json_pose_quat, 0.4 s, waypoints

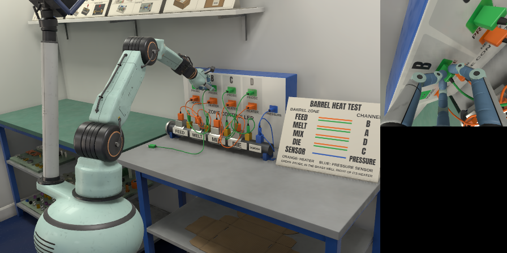R 758 190 1062, 82 1 -57, -57 -2 -82, 10, tips 0 -1 142, 18 8 145, -16 7 145. Base. Camera -675 -977 1443, 70 65 -30, 66 -75 -7
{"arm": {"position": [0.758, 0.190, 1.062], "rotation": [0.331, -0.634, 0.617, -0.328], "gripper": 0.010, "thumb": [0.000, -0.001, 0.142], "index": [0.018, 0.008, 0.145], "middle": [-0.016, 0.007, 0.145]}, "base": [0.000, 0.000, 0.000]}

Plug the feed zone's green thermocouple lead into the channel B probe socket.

{"arm": {"position": [0.759, 0.190, 1.061], "gripper": 0.040, "thumb": [0.000, -0.026, 0.145], "index": [0.032, 0.018, 0.145], "middle": [-0.030, 0.016, 0.146]}}
